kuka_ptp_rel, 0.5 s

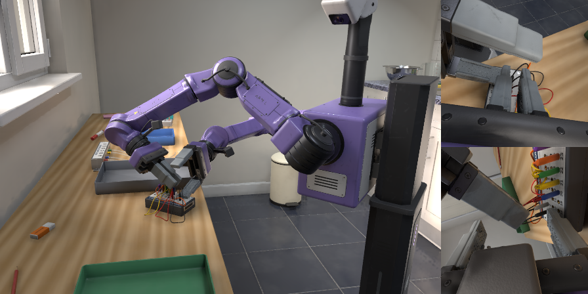R joints 83 -18 89 68 120 24 -138, 358 394 87, -16 95 -28, 0 -29 -96, 89. L joints 127 -6 -39 82 60 -137 19, 374 406 82, -81 -11 -57, -14 99 1, 14. Torso joints 570. Camera -269 1091 459, 56 -78 -29, -81 -58 0

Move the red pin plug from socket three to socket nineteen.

R: GRIP(94.0)
L: PTP_REL {A1 -1.43, A2 0.51, A3 0.50, A4 -0.55, A5 -0.74, A6 1.81, A7 -0.71}
